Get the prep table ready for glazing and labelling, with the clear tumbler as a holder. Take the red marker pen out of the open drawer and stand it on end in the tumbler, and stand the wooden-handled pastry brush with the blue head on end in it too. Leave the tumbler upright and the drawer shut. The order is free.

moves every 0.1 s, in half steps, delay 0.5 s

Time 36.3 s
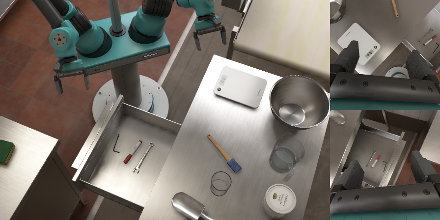C561 R410825450516567428401509486094 L545822500523574437403511478094

hold
R507512499502502501500
R520530497505506503500
R537554495507512504500
R549572495509516505490
R556582494509518505500
R557586495507518504491
R560590494507518504500
R557588495507518504492
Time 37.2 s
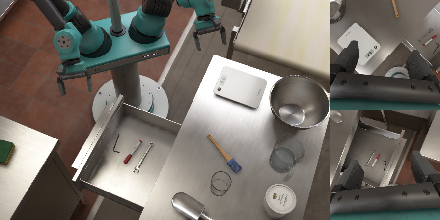C561 R414832450511570429401507491094 L545822500523574437403511478094

R556590494505518503500
R555588496504516502492
R555590496504516502500
R552590497504518502492
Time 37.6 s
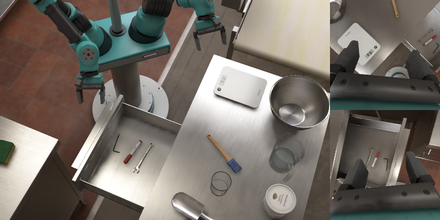C561 R427850449500574433400504505076 L545822500523574437403511478094

R551592498504518502500
R553592499504516502494
R548592499504516502500
R546594500502516501500
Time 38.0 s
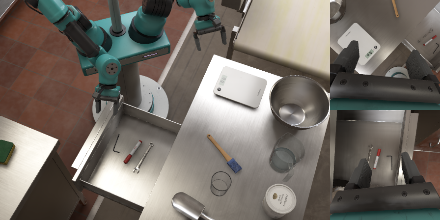C561 R439870448490576436402502518060 L545822500523574437403511478094

R546596500502516501500
R546596500503516499500
R541594500503518499500
R539598499503518499500
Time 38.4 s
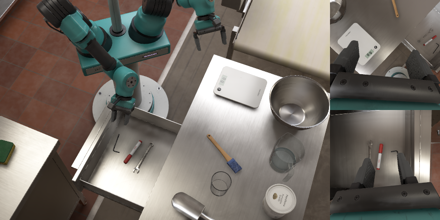C561 R450890447480578440405500531046 L545822500523574437403511478094

R530596498502516496500
R524594497502516496500
R514576496501512498500
R506560497
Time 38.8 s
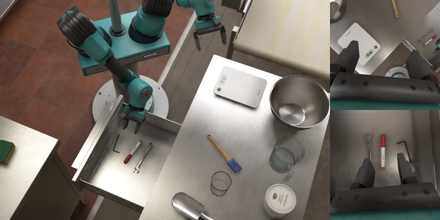C561 R460911447472579445410499543046 L545822500523574437403511478094

R499538497
R501514498
hold
hold
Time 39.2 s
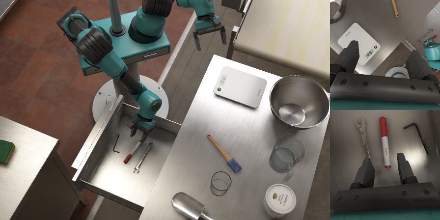C561 R465930447468580449415499553046 L545822500523574437403511478094

hold
R498502499500502500500
R498506499
R498510499
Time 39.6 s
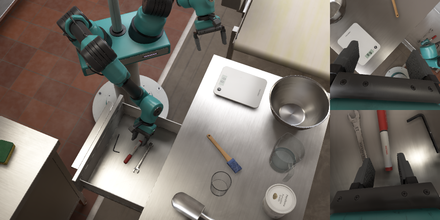C561 R465935446467580449416500554046 L545822500523574437403511478094

R497510501
R497510501498502499500
R498510499
R498510499500502500500
R497510501
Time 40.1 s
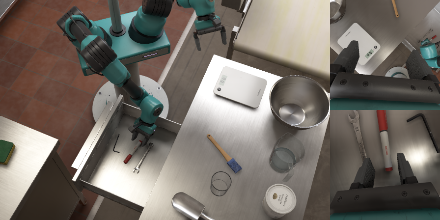C561 R465936446467580450416500554046 L545822500523574437403511478094

R497510501500502500500
R498510499
R498510499
R498510499500502500500
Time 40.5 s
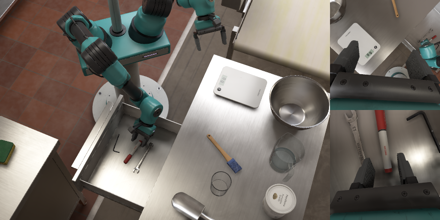C561 R465938446467580450417500555046 L545822500523574437403511478094

R498510499
R500510500
R500510500
R500508500
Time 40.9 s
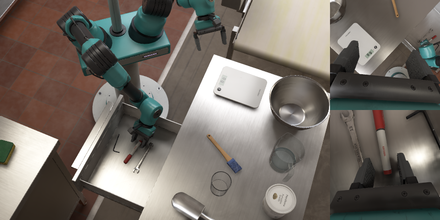C561 R464941446466580450417500556046 L545822500523574437403511478094

R500500500
hold
hold
hold
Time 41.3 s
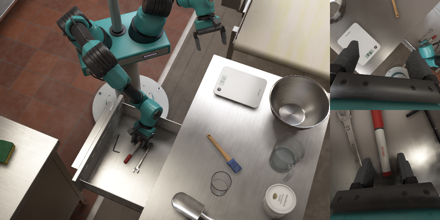C561 R464943446466580450418500557046 L545822500523574437403511478094

hold
hold
R500498500500500500460
R500498500500500500460
R500498500500500500460
R500500500500500500462
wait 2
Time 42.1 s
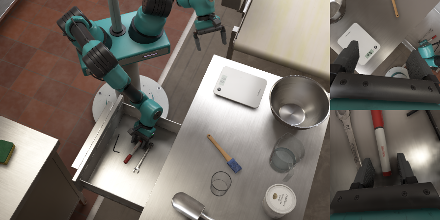C561 R464943446466580450418500557046 L545822500523574437403511478094

hold
hold
hold
hold
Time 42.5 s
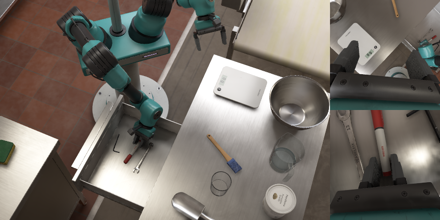C561 R464942446466580450418500557017 L545822500523574437403511478094

R502480496499502497500
R506458494498504495500
R515440485495510488500
R525432479492516482500
R531430473490520476500
R535432469488522473500
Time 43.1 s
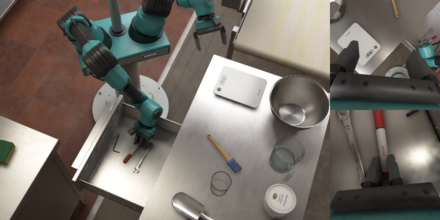C561 R464941446466580450418501557016 L545822500523574437403511478094

R538438468489520474500
R539440467490520472500
R543438464490520469500
R544438465489518471500
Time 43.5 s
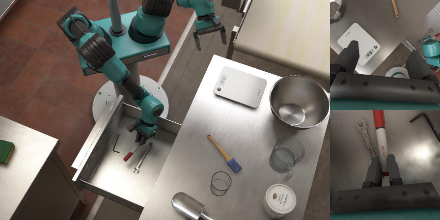C561 R469927441471581450426514566016 L545822500523574437403511478094

R547436464490518472500
R547434460491520470500
R550434459492518468500
R552438460492518468500
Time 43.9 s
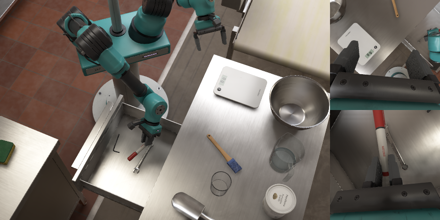C561 R477913434481583447442534574016 L545822500523574437403511478094

R552438460492518468500
R550438459494518469500
R550438459494518469500
R551442462495518468500
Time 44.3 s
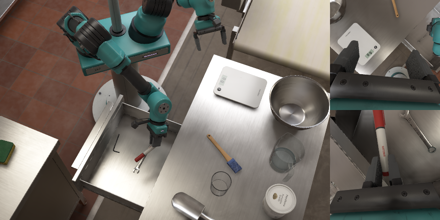C561 R489897425494582443465551579016 L545822500523574437403511478094

R551444462495516468500
R549446461497516469500
R548448462497518469500
R550448463497518469500
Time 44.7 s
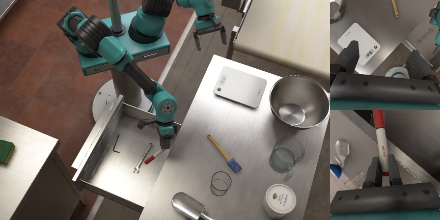C561 R499885417503580441487559580016 L545822500523574437403511478094

R550446463498516467500
R550448463498516467500
R550448463497516469500
R550450463497516469500
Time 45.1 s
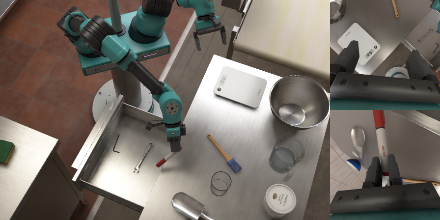C561 R510874409514577438512561578016 L545822500523574437403511478094

R547452464498516467500
R547454464498516467500
R546456466498516467500
R544460469498516467500
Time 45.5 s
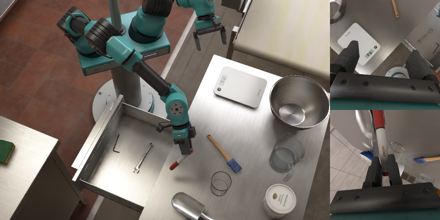C561 R521862401525571434536556575016 L545822500523574437403511478094

R540464472499516468500
R538468473500514466500
R533472477503514465500
R532474479503514465500
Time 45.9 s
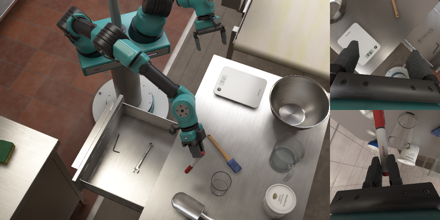C561 R532851393534562430560543567016 L545822500523574437403511478094

R531476481503512465500
R528482483502512467500
R524490486504512468500
R520500488505510471500
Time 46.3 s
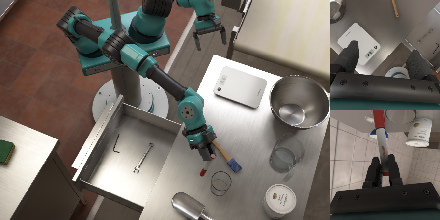C561 R539845388540555427574527561016 L545822500523574437403511478094

R512512491503506479500
R509520496501502487500
R504516500
hold
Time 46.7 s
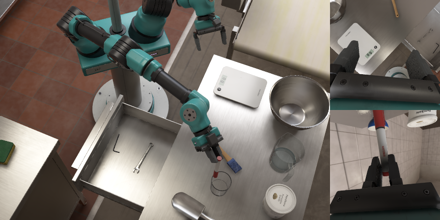C561 R545841385546547425584505554016 L545822500523574437403511478094

R500500500
hold
hold
R497512501
